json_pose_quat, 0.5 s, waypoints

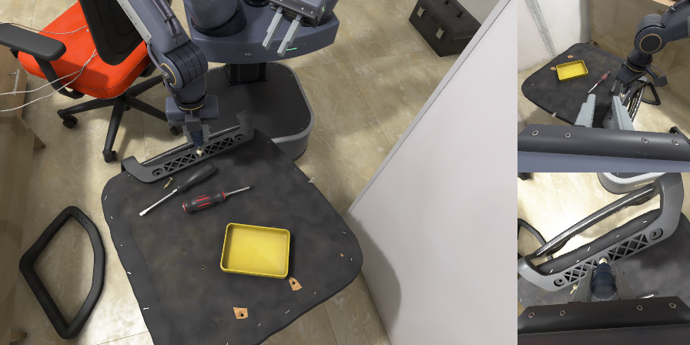R 447 -272 635, 0 0 -100, 12 99 0, 30. L 399 -77 836, 56 -59 -57, -73 -69 0, 26. Camera 943 -277 1275, -48 17 -86, 25 97 6
{"right": {"position": [0.447, -0.272, 0.635], "rotation": [0.001, -0.061, -0.998, 0.001], "gripper": 0.030}, "left": {"position": [0.399, -0.077, 0.836], "rotation": [0.183, 0.815, -0.351, 0.424], "gripper": 0.026}}

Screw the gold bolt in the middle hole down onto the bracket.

{"right": {"position": [0.447, -0.272, 0.631], "rotation": [-0.001, -0.580, -0.815, -0.001], "gripper": 0.000}, "left": {"rotation": [0.183, 0.814, -0.351, 0.424]}}
